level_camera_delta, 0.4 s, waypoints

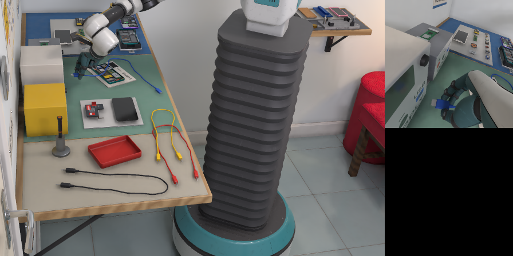R -339 967 1752, -36 93 -10, -24 1 97, 10, tips 13 35 124, 24 59 126, 6 60 125, -10 43 56, -22 42 51. Base. Camera 1020, 5 56 83, 100 -8 0

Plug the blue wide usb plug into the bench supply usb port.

R501500533500506500490t503519493i498489496m500493497r500500500l500500500 B502496523
